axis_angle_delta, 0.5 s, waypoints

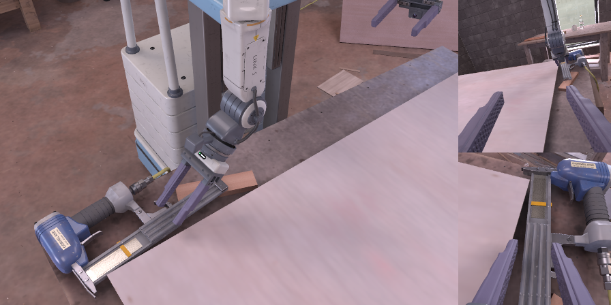R 566 -542 62, 3 -72 -69, -99 -12 8, 43. L 550 50 242, 26 -96 -12, -96 -24 -15, 80. Camera 1061 -754 782, -56 39 -73, 58 81 -1

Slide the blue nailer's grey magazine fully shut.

right position: -1.1 10.7 -1.1; rotation: -1.00 -0.05 0.03 1.7; gripper: 4.2
left position: 0.0 0.0 0.0
